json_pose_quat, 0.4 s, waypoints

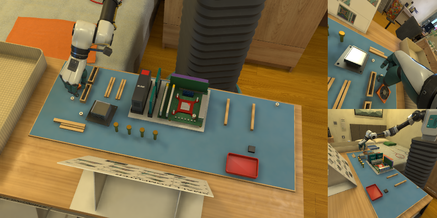R 427 -648 83, 0 1 -100, 84 -54 0, 14, tips 15 27 124, 15 66 126, 6 44 74, -10 40 66, -21 39 60. Base. Camera 1215 -494 1113, -54 11 -83, 14 99 5
{"arm": {"position": [0.427, -0.648, 0.083], "rotation": [0.002, -0.879, -0.477, -0.003], "gripper": 0.014, "thumb": [0.015, 0.027, 0.124], "index": [0.015, 0.066, 0.126], "middle": [0.006, 0.044, 0.074], "ring": [-0.010, 0.040, 0.066], "little": [-0.021, 0.039, 0.060]}, "base": [0.000, 0.000, 0.000]}

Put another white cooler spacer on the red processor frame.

{"arm": {"position": [0.416, -0.687, 0.055], "rotation": [0.003, -0.884, -0.468, -0.002], "thumb": [0.015, 0.026, 0.124], "index": [0.015, 0.067, 0.126], "ring": [-0.010, 0.040, 0.065], "little": [-0.021, 0.039, 0.059]}}
